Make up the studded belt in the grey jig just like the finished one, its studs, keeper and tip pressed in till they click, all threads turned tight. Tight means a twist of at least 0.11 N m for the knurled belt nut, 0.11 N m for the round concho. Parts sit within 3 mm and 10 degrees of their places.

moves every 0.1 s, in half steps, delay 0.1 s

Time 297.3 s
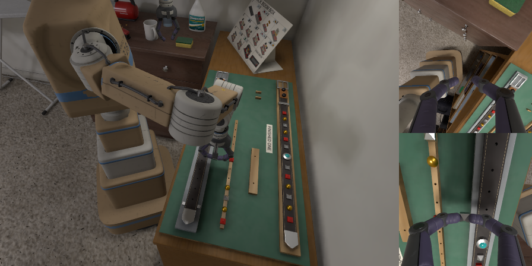C549 R518676372501600500402501520013t500483630i500513630e498579329 L466635516500600500595500531025t500521646i500480647e434546555

R459506548
R470514534
R484518518
R492516506
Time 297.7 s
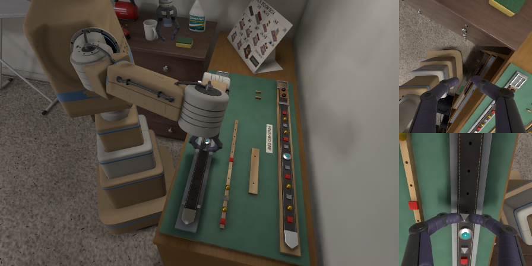C549 R510678382500600500402500520013t500483630i500513630e502581336 L466636516500600500595500531025t500521646i500480647e434546555

R497508501
R498500499
R498498499
hold
hold
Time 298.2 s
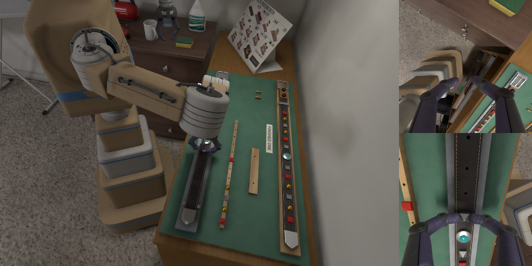C549 R510680382500600500402500520013t500483630i500513630e503583337 L466635516500600500595500531025t500521646i500480647e434546555

hold
hold
hold
R498498499
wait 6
R496498499500498500500
hold
R496500499
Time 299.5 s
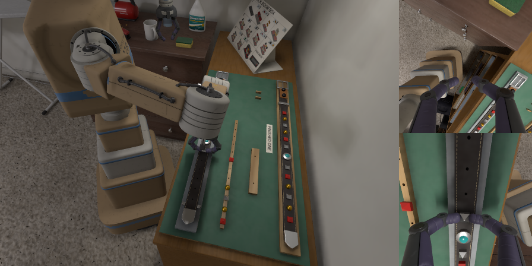C549 R510681382500600500402500519013t500483630i500513630e503583337 L466635516500600500595500531025t500521646i500480647e434546555

R498502499t500504498i500496499
R498504499
R497502501
R497500501
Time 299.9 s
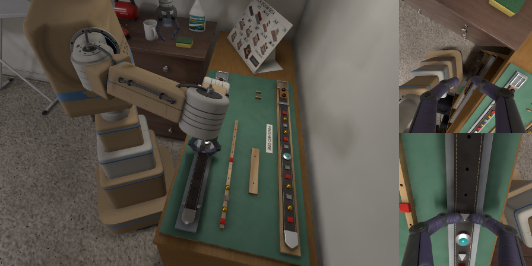C549 R510682382500600500402500519013t500484630i500513631e502584337 L466635516500600500595500531025t500521646i500480647e434546555

hold
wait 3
Rt500501499i500498499
Rt500499500i500499500
Rt500498500i500502500
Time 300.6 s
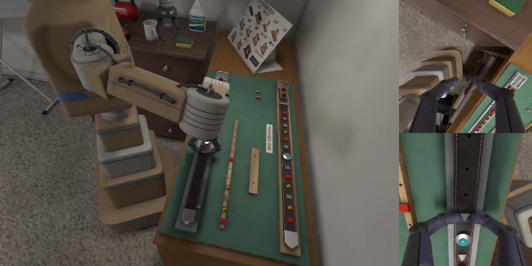C549 R510682382500600500402500519013t500484630i500513631e503584337 L466635516500600500595500531025t500521646i500480647e434546555

Rt500496500i500505500
Rt500495500i500508500
Ri500508500
Rt500499500i500507500
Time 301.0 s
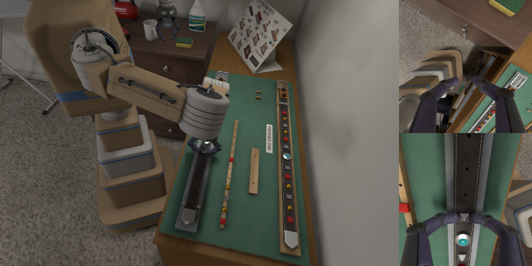C549 R509682382500600500402500519021t500479630i500517631e503584337 L466635516500600500595500531025t500521646i500480647e434546555

Rt500501500
R498492499
R498482499
R508472496i500498500
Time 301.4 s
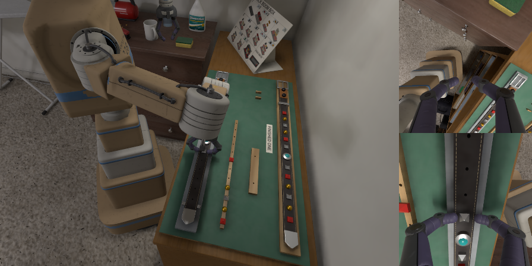C549 R509682382500600500402500519028t500479630i500523630e502584337 L466635516500600500595500531025t500521646i500480647e434546555

R523468493i500497500e499474497
R544474487
R567486480
R581496476
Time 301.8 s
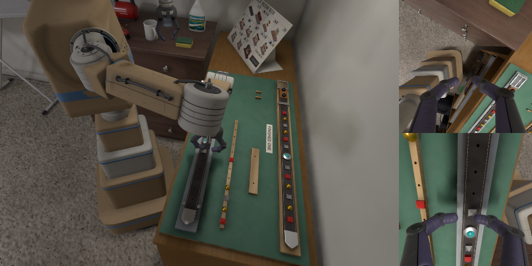C549 R515676380500600500402500519026t500479630i500521630e502579336 L466635516500600500595500531025t500521646i500480647e434546555

R583500476500502500500
R567510480
R547526484
R526534490
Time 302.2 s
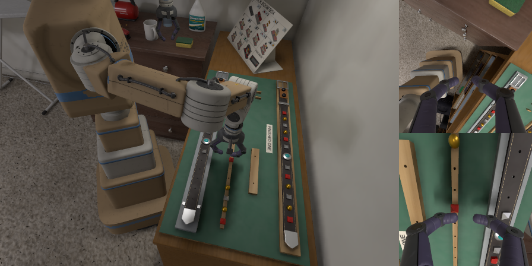C549 R532677375499600501402499520025t500479630i500521630e503580339 L467635516500600500595500531025t500521646i500480647e434546555

R509528497
R500516500
hold
hold
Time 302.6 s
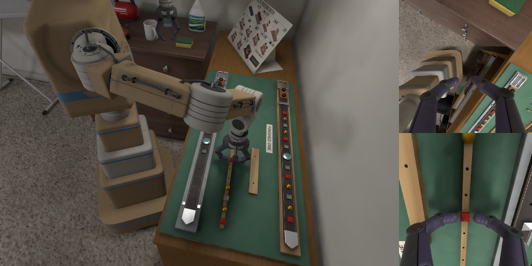C549 R536684374499600500402499520025t500479630i500521630e505584341 L466635516500600500595500531025t500521646i500480647e434546555

hold
R497496501
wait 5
Rt500504500i500495500
hold
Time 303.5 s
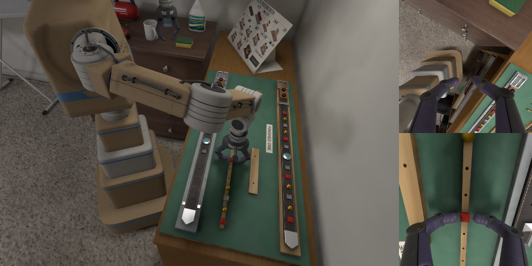C549 R536684374500600500402500520025t500479630i500520630e505584341 L466635516500600500595500531025t500521646i500480647e434546555

Ri500495500
Rt500503500i500495500
Rt500503500i500495500
Rt500501500i500498500
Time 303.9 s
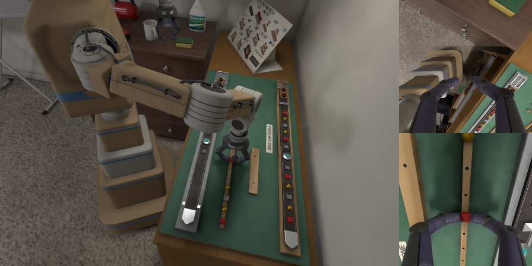C549 R536684374500600500402500520015t500483630i500515631e505584341 L466635516500600500595500531025t500521646i500480647e434546555

Rt500500499i500498498
Rt500501498i500495497
Ri500496497
Rt500503498i500495498
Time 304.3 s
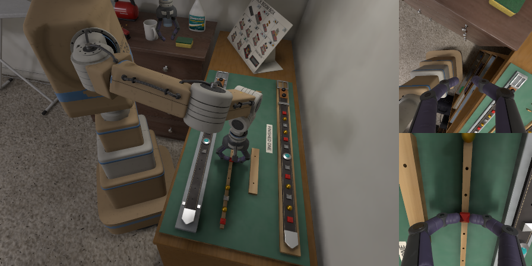C549 R536684374500600500402500520014t500483630i500513630e505584341 L466635516500600500595500531025t500521646i500480647e434546555

Ri500496499
Rt500503499
R497492501
R496482501t500503499i500495498
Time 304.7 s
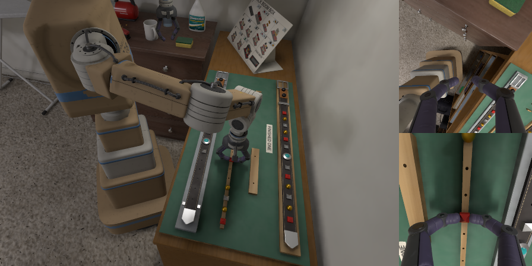C549 R536684374500600500402500520013t500483629i500513630e505584341 L466635516500600500595500531025t500521646i500480647e434546555

R488468498
R473460498
R453466497
R430480496e481488467
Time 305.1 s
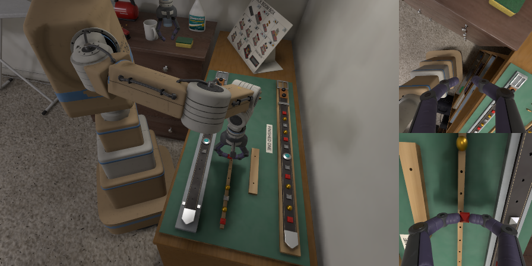C549 R532677374500600500402500520013t500483629i500513630e503581338 L466635516500600500595500531025t500521646i500480647e434546555

R415492496e479496468
R409496496e479500468
R420502495
R438510497
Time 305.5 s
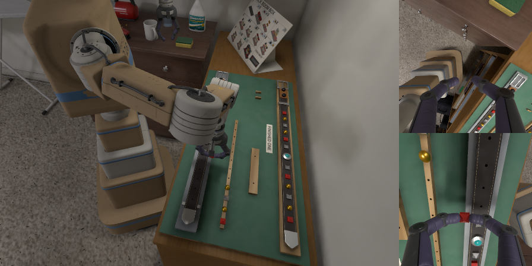C549 R514676372501600500402500520013t500483629i500513630e498579330 L466635516500600500595500531025t500521646i500480647e434546555

R463516498
R481518500
R492514499
R498506499
